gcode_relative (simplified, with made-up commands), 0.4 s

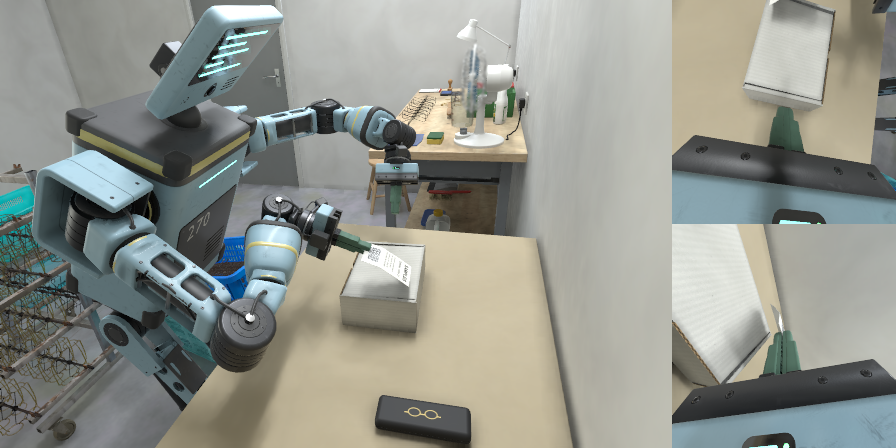R 491 -25 995, 94 -2 -34, 34 1 94, 0. L 527 213 977, 1 -61 -79, -100 0 -1, 0. Base. Camera 663 -791 1452, -26 86 -45, 97 25 -8

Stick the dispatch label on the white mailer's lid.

T1 G91 G1 X-10.3 Y70.3 Z-4.5 A0.0 B-0.5 C-1.4 S0.3
